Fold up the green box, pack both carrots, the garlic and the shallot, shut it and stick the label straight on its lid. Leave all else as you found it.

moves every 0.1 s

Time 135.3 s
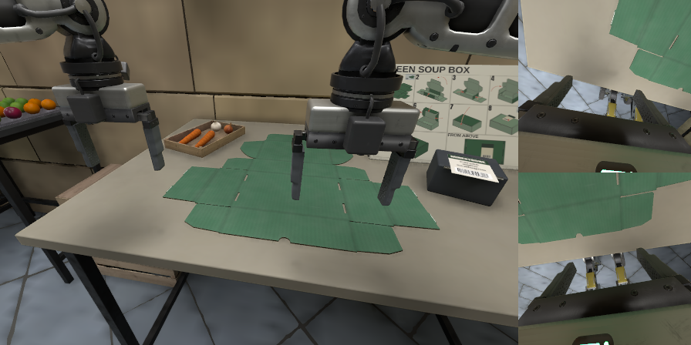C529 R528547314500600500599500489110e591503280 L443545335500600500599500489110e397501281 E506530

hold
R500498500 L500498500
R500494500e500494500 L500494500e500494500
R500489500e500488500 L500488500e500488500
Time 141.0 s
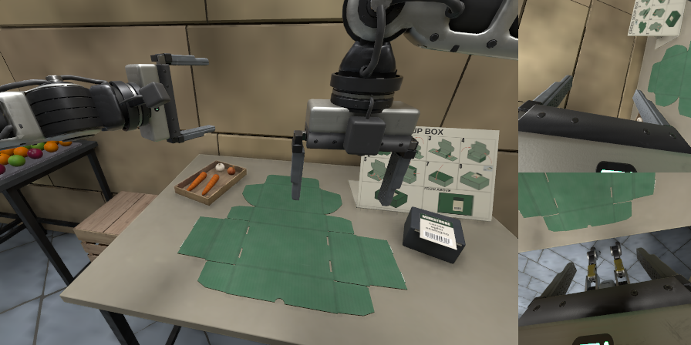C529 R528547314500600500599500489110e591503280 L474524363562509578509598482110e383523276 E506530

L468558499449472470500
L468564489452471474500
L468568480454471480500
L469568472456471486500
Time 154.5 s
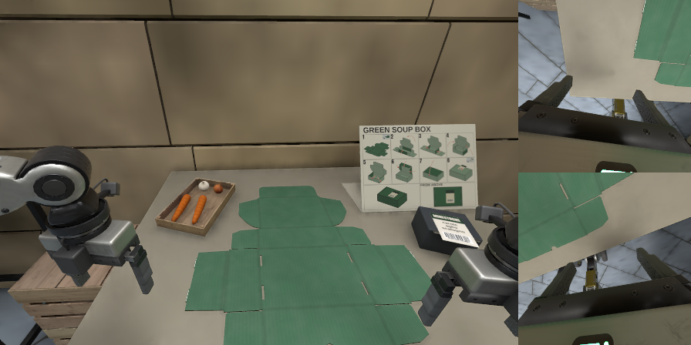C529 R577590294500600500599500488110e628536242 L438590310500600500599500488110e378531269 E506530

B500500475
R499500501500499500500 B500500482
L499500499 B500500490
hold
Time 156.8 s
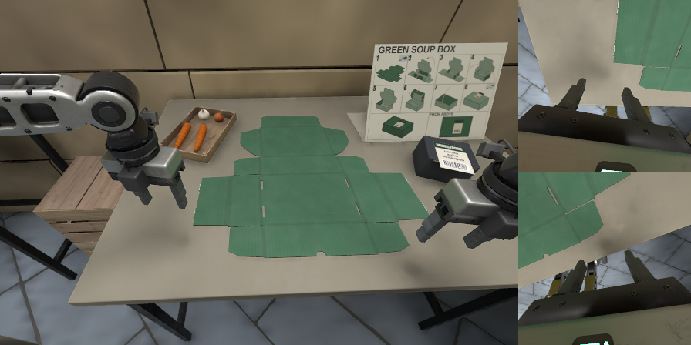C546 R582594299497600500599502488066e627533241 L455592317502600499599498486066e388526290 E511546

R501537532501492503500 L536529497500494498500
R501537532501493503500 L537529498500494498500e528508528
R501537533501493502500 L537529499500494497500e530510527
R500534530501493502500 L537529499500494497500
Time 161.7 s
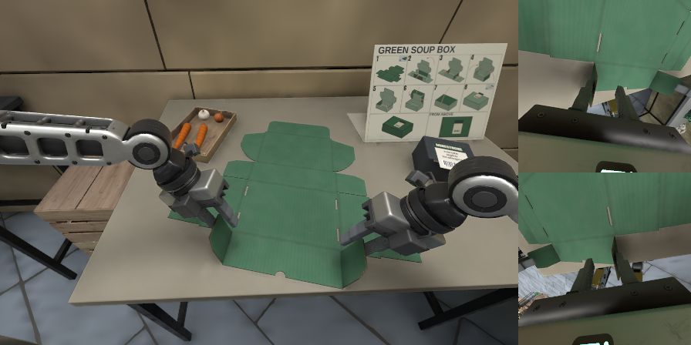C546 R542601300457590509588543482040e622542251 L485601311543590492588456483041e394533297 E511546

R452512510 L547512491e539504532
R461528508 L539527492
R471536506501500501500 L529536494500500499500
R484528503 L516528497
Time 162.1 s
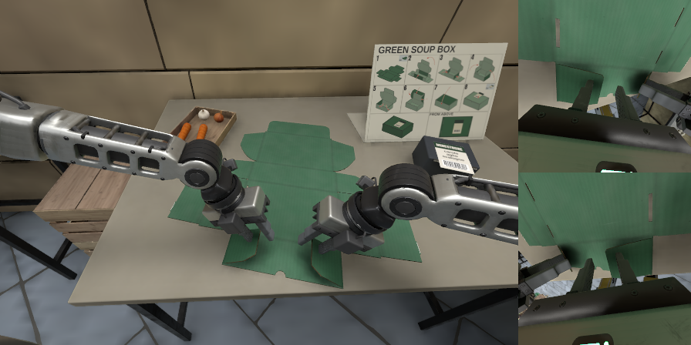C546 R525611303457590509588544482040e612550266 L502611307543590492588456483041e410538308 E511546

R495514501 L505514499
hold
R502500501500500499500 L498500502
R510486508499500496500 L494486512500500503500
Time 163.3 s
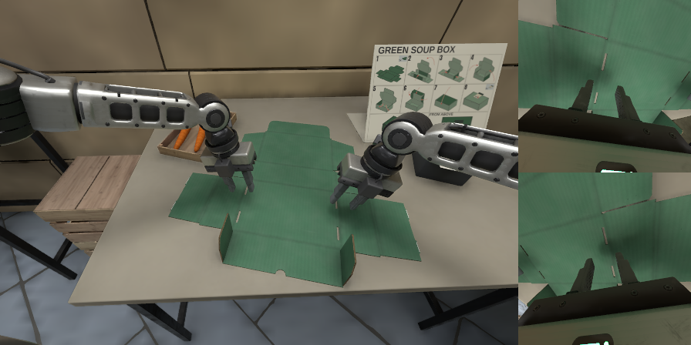C546 R552610332479598504596521481040e607543274 L488610344521598495596478481040e417534312 E511546

R542512534499500492500 L474512547502500508500
R542512533499500492500 L473512547502500508500
R539511531499500492500 L475512543502500508500
R525507519 L484507527502499505500
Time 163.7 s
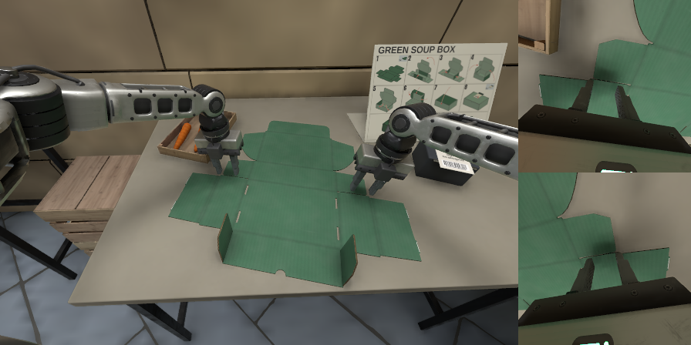C546 R570615346490600502598510481040e601544279 L477615364510599497598490481040e425538314 E511546

R509503506500500498500 L495502510
hold
hold
R497509503 L503509503500501501500
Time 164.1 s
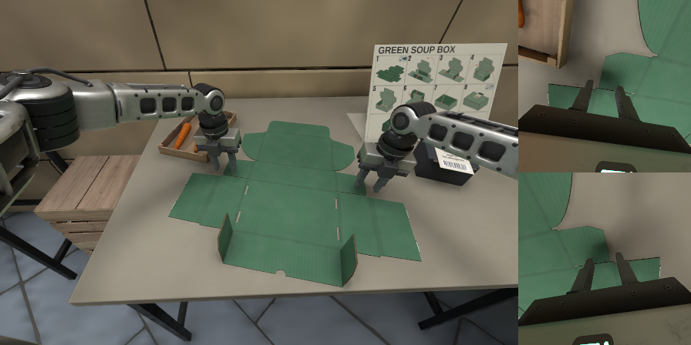C546 R572616347492600502598508481040e599545280 L476616366508600498598491481040e427538315 E511546

R494515506500501499500 L507515505
R491512506 L511512502
R490503504 L510503499e507498501
R492499502e497496503 L508500499
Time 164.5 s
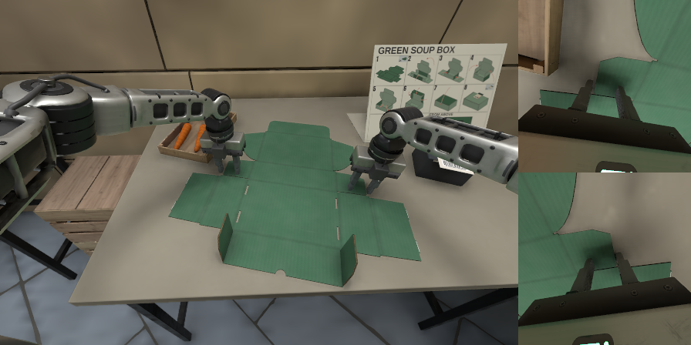C546 R569619350493600502598507480041e595547283 L479619368507600499598493481041e432540316 E511546

R496495501 L506496499
R496488501 L505489499500501500500
R494481501 L506481498
R490476502 L511475497500500498500
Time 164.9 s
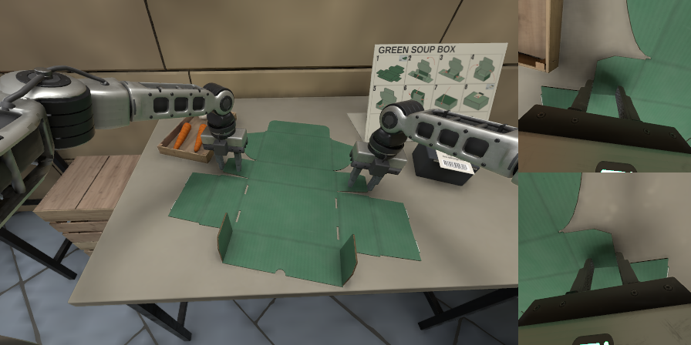C546 R569615350494600501598506480041e596544283 L479615367505600499598495480042e432537316 E511546

R487474502501500503500 L513474497500500496500
R492480501502500507500 L508481498499500493500
R501491499502499511500 L499492499498500490500
R509508498502499511500 L492507501497500489500
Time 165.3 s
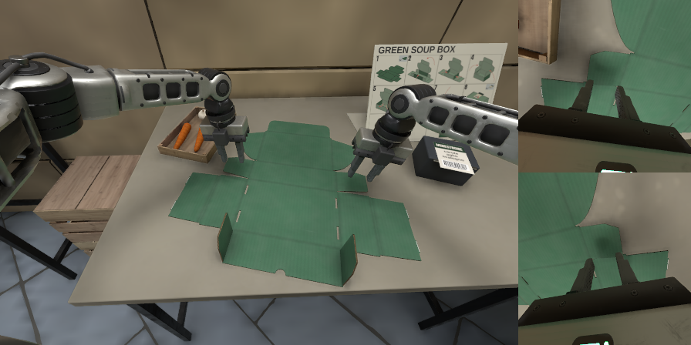C546 R567607350485599503597515480040e599542281 L482607367514599498597486481040e428535315 E511546

R511519498502500509500 L489519502498500490500
R511525498501500508500 L488525503498500492500
R510523498501500508500 L490523502499500492500
R501514500502500506500 L500514500499500493500
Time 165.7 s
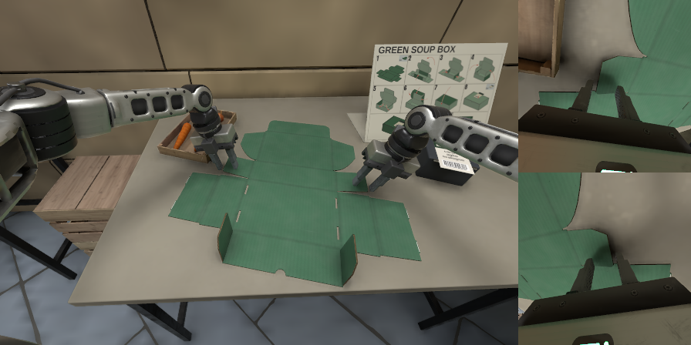C546 R571617349473596505594528481040e602548277 L477617367527596495594472481040e424543313 E511546

R491501502502500505500 L509501498499500495500
R487486503501500507500e502495500 L513486497499501494500e499495501
R489474502501500508500 L511474498499500492500e493489501
R483467503502500507500 L517467497498500492500
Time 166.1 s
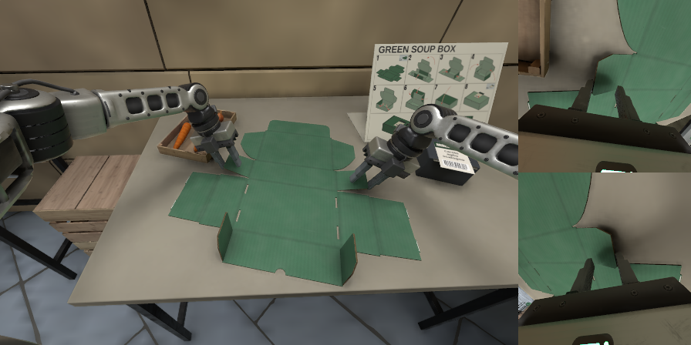C546 R567612350464593508591537482040e603547276 L481611367536593493591463482041e422541313 E511546

R474468505501500506500 L526469494498500494500
R463475508501500504500 L537476493499500496500
R455485509500500503500 L545485491
R451499510 L549499490500500499500
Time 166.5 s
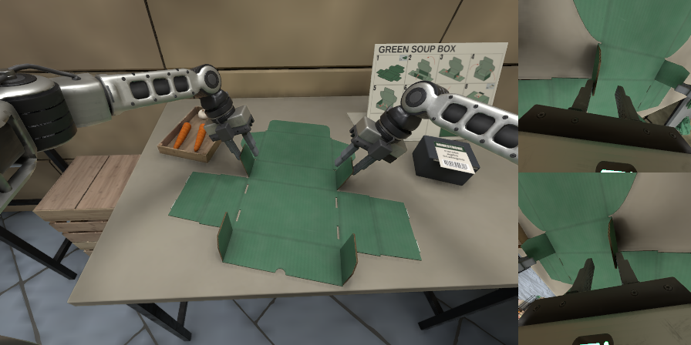C546 R552601353458590509588543482040e599544280 L496601364542590492589457482041e427538315 E511546

R454513510e472504517 L547513491e531505506
R461529508 L539528492
R471536506 L529536494
R484529503 L516529497
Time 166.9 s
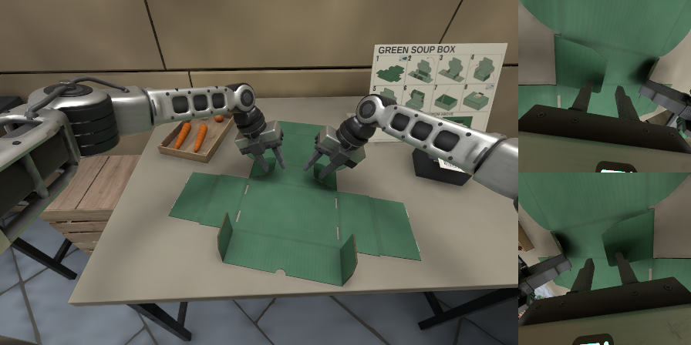C546 R535611356457590508588543482040e587549286 L513611360542590491589457482041e440544316 E511546

R495514501 L505514499
R500504500 L500505500
R501501498500500500500 L499502498
R505487489499500497500 L491488492500501503500
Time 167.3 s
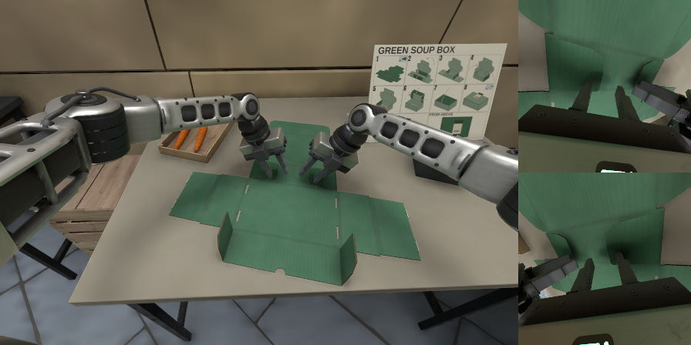C546 R534614357458590509588543482039e586551287 L514614360542590492588457482040e441545316 E511546

R510474478499500494500 L482474483501500506500
R514475466499500493500e534480485 L474475473502500506500e463472498
R516490457498500493500e535484480 L468489466501500506500
R524501459498500494500 L461501472500500507500
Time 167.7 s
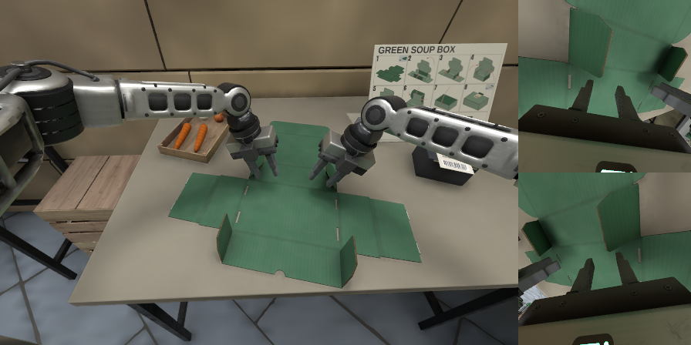C546 R539606343467594508592534481040e599544281 L504606350534594494592465481040e427535315 E511546

R534506465498500494500 L455506481501500507500
R542508473498500493500 L452508491501500507500
R545509479498500493500 L450509499501500507500
R547510483498500493500 L450510503501500507500e476497488
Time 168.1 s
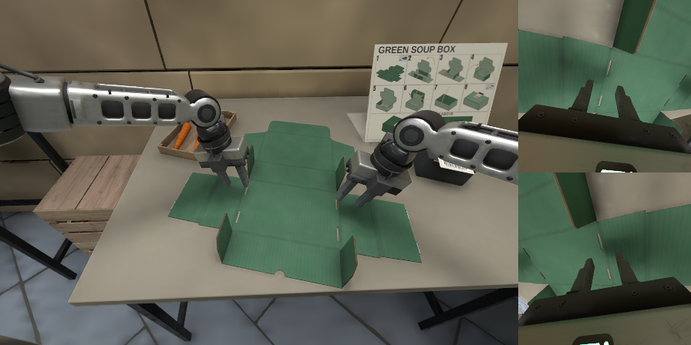C546 R556609330476597506595524480040e611542270 L483609345524597496595475481040e412534310 E511546

R548510483498500493500 L450510503501500507500e478495488
R547510483498500493500 L450509503501500508500
R547510483498500493500 L450510502501500508500
R547510483499500493500e513495480 L450510503501500507500
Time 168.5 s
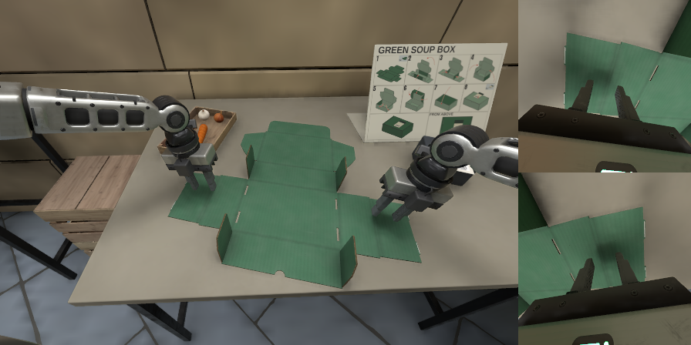C546 R577613323486599503597514480040e618541260 L461613346513599498597486481040e403533304 E511546

R544509484499500493500 L453509503501500506500
R527505491 L470505501501500504500
R510502497 L490502500
hold
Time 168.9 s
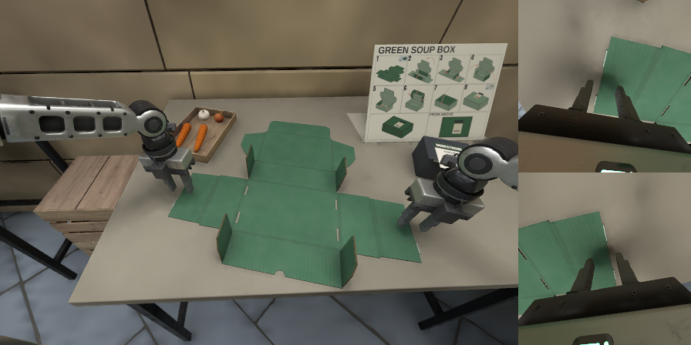C546 R589616318492600502598508480040e622540254 L448616346508600499598492480040e397533300 E511546

hold
hold
hold
R499500501
hold
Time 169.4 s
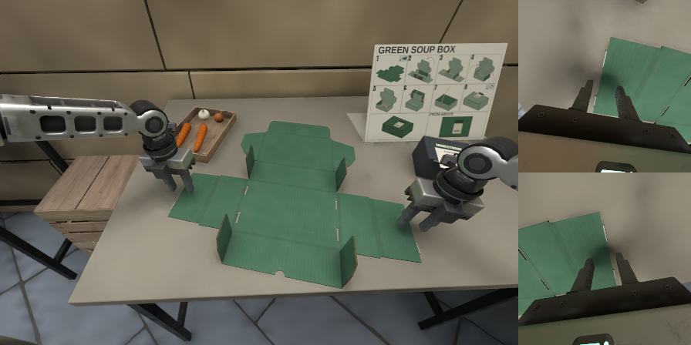C546 R589616319492600502598508480040e621540254 L449616347508600499598492481040e398533300 E511546

hold
hold
R497508498499499500500 L502508500499501500500
R494514497 L504514499
R491511499 L508511498
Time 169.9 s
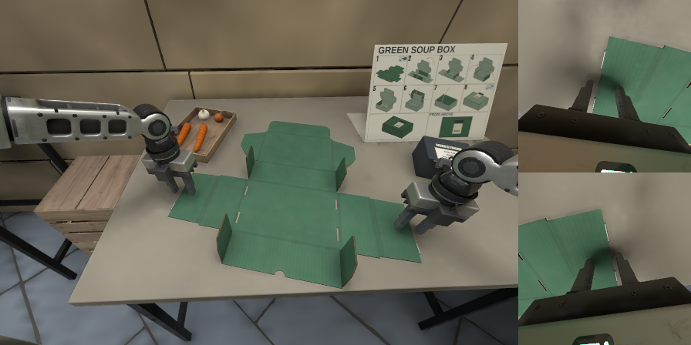C546 R588619318492600501598508481040e621541255 L449619346508600498598492480040e399534301 E511546

R490503501 L510503498
R493499501500500500500 L508499498
R496495501 L505496499
R497489501500500500500 L504490500500500500500e501494501
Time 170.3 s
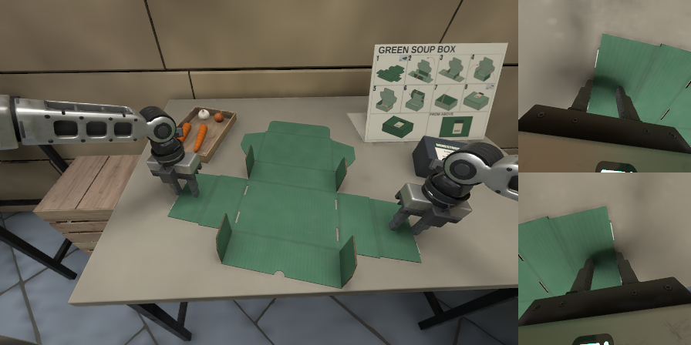C546 R586619318493600501598507480041e620542256 L451619346507600498598493480041e400534302 E511546

R495483501 L505483499e499489500
R490477502 L509477498500501499500
R485473503501500503500 L514473497500501497500
R477470505501500506500 L522470496499500494500
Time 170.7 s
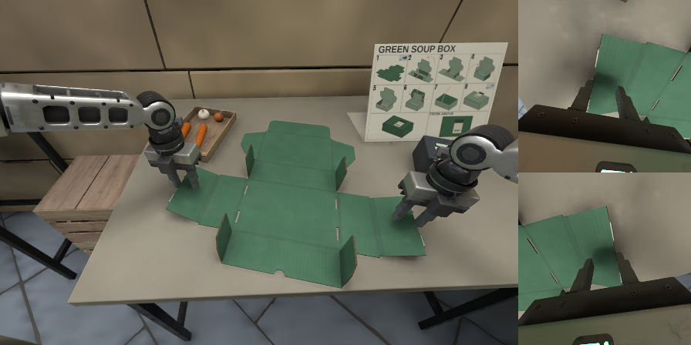C546 R583609319494600501598506480041e621538256 L454609345506600498598493480042e399530301 E511546

R475473505502499508500e499492503 L525473495498500492500
R487483503503499511500e504495493 L514483497498501489500
R505496499503500514500e509500482 L495496501497501486500
R522511495503500516500 L478512505497500484500
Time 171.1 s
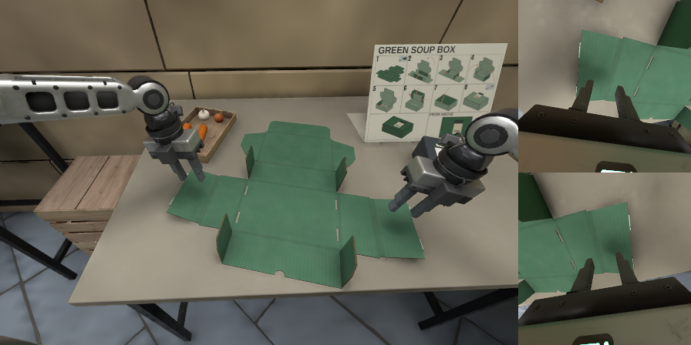C546 R579602319480598504596521481040e622537253 L458602344521598495596479480040e396529299 E511546

R530524494503500516500 L470524506497500484500
R524533495503500514500 L476533504497500486500
R512533498503500513500 L488533503497500487500
R499519501503500513500 L502519500498500487500
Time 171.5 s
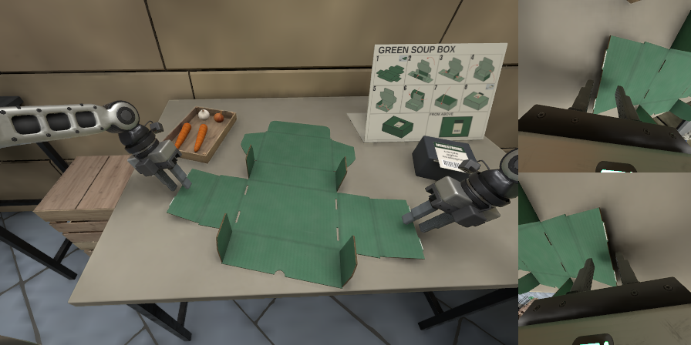C546 R589615318459591508589542482040e625543246 L448615346541591491589457482040e392538294 E511546

R490503502503500513500 L511502498498500487500
R488489502502500511500 L512489498498500489500
R490483502502500509500 L510483498498500490500
R489480502501500507500 L510480497498500493500
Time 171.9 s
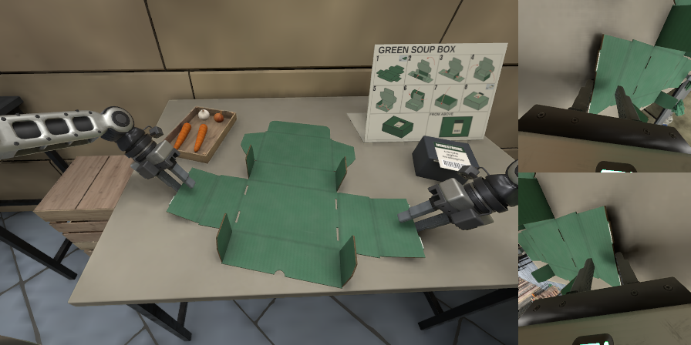C546 R585612319444582512580557484040e625545244 L453612346556582488580442483041e391540293 E511546

R487481502501500505500 L513481497499500495500e498493499
R486482503 L515482497
R486484503500500501500 L514484497
R491490502 L508490498
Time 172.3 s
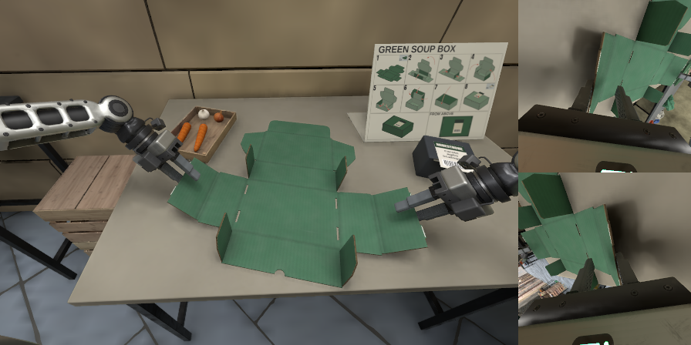C546 R579604320440579512578561484040e625543244 L458604344560579488577439484041e391537293 E511546

L503497500
hold
R500500500500500500460 L500500500500500500460
hold
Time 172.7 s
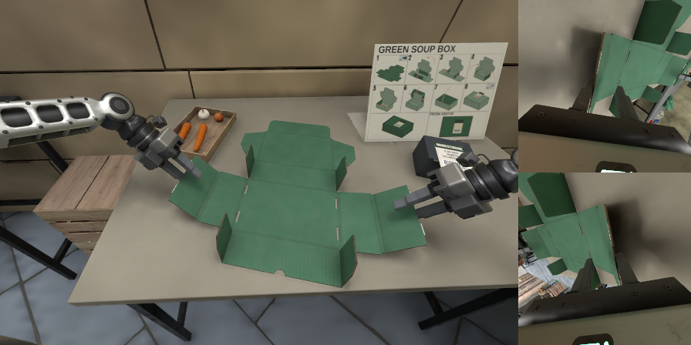C546 R578603320440579512578561484036e625543244 L459603344560579487578439484027e391537293 E511546

hold
hold
hold
hold
R493490502499500493500e499491507 L507491499501500507500
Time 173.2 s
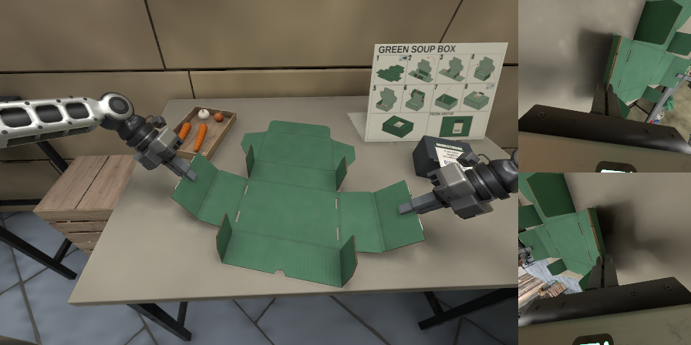C546 R578603320441580512578561484002e625543244 L459603344560579488578439484002e391537293 E511546

R487480503497500485500e498483513 L514481497503500515500
R482476503497500482500 L518476496504501518500
R480479503496500483500 L519479496504501517500
R478481505496499483500 L521481496503500517500
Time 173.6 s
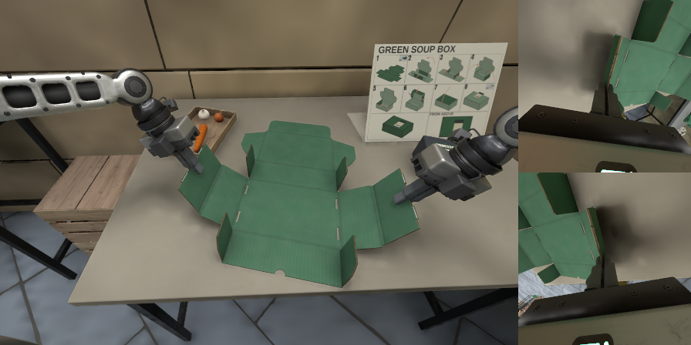C546 R572594321463592508590538481002e623536252 L465594343538592492590462481002e395529297 E511546

R477483505496499482500 L523483495503500518500
R475485505496500482500 L525484495504501518500
R473488505496500483500 L526487495504501518500
R472490505497499483500 L528490494503501517500e543480522
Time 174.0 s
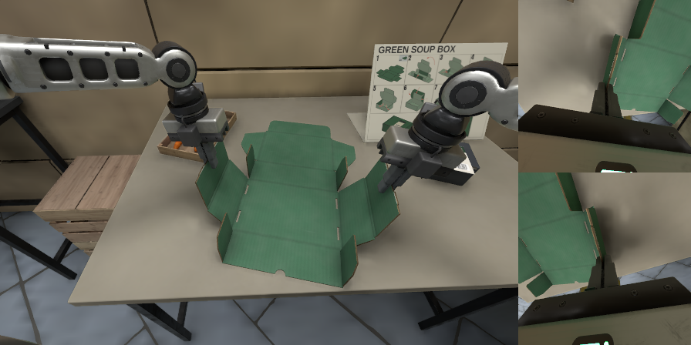C546 R562587323490599502597510480002e614530267 L475588341510599498597490480002e408521307 E511546

R472493506496499483500 L529492494503501517500
R471496506496500483500 L529496494503500518500
R473498505497500484531e458487533 L527498495503500516531
R483500503498500490500e472493520 L517500497502501510500
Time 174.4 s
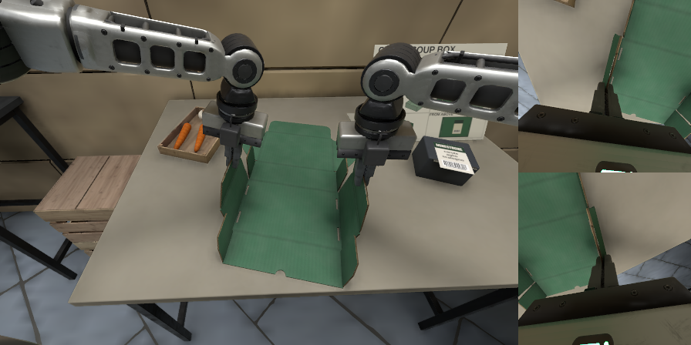C546 R551585325516599497597483480002e598524283 L487585339484599503597517480016e429514314 E511546

Re490499507 L506501499
R499500500500500500500
hold
hold
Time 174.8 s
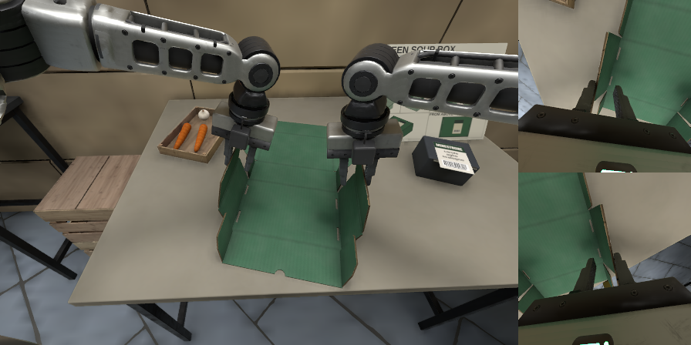C546 R549585326520598496596480480033e595524284 L488585338481598504596520480033e432514315 E511546

R500497499 L500497501
R503484494501499501500 L498484507498500499500
R504474486502499502500 L496474515496499498500
R500490473506500505500 L500490527492499496500
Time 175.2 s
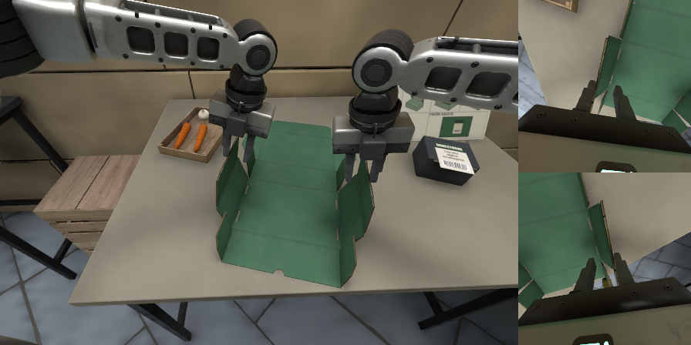C546 R550579323518598498596482481033e598522282 L487579342482598501596518480033e431512314 E511546

R495515462509500507500 L506515537488500494500
R494526463508500508500 L507526537488500494500
R494523468507500507500e521510481 L506524532490499494500
R494520470507500506500 L505521529491499494500
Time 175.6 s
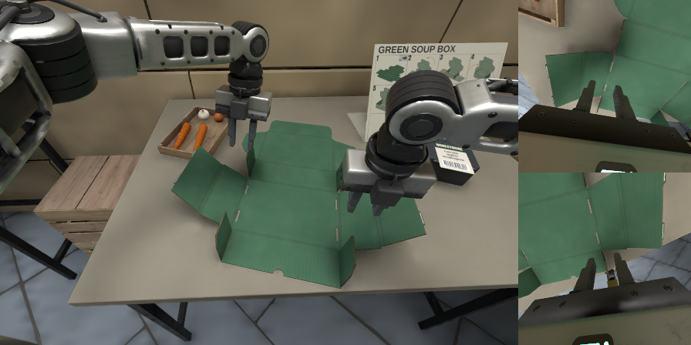C546 R547587307508599510598495479033e609526273 L490586356491598484598505479033e442523317 E511546

R495518472506499505500 L506520528495499492500
R496519473506499505500 L507520528499498490500
R495518474506500506500 L506519528501497489500
R496512481504500504500 L504513519501498492500
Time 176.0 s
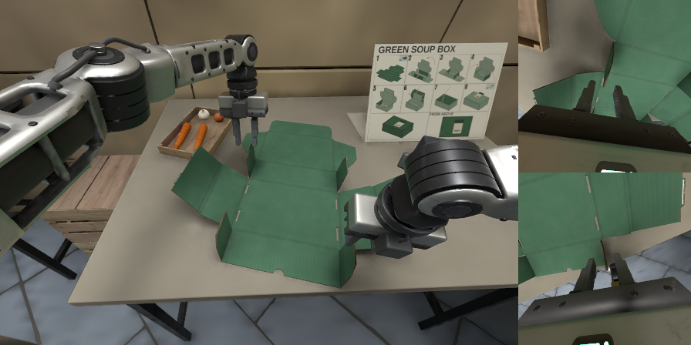C546 R545595295499598520598505480033e615531266 L492594368506598479598490482033e455533317 E511546

L502506508
R500501499
R500500500 L500501501501500500500
hold
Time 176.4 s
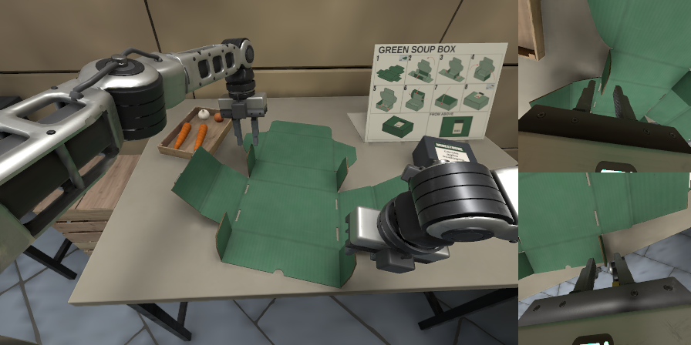C546 R545596293498598522598506480033e616532265 L493596370509598480598488482033e458535316 E511546

hold
R499510501500500501500 L502509501502500499500
R497519501500501501500 L503518503503500499500
R496523501 L504523502503499498500
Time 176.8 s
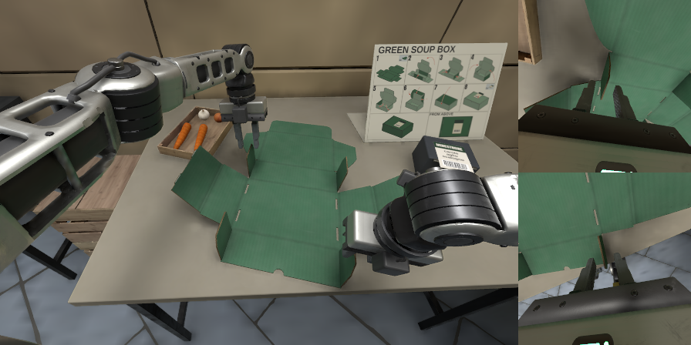C546 R544600294498598521598507480033e615535266 L493600371509598482597487482033e457536317 E511546

R495521501500501500500 L505521500
R497513500 L503513500501499499500
L502504500
hold
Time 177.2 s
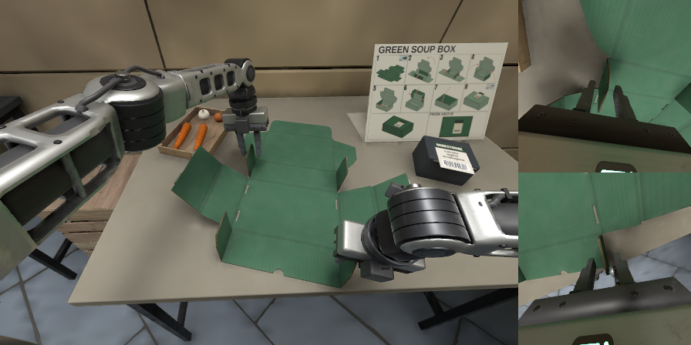C546 R543606294498598521597507479033e613538267 L495606371511598484597486483033e457539316 E511546

R500500500501500500467 L499500500500500500467
hold
R500500500 L500500500
R499499500500500501500
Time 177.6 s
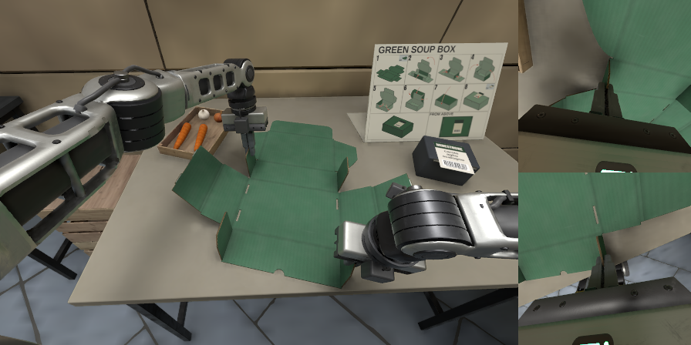C546 R543606294498598522597506479002e614539267 L494606371511598484597486482003e457539316 E511546

hold
hold
R499497505492500501505e497492505 L502499499499499499505
R500495509484500501500
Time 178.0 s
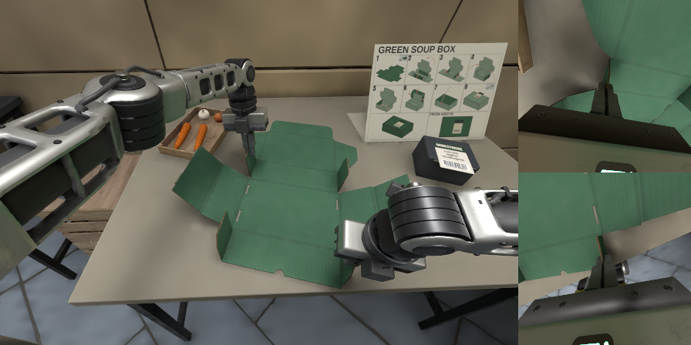C546 R543605294498599517597506478002e613537268 L494606371510598484597487481002e457539316 E511546

R500494511482499502500
R500494511482499502500 L501500498499499500500
R500495512482500502500 L501497494499501507500
R500496512482500502500 L501494490500503512500
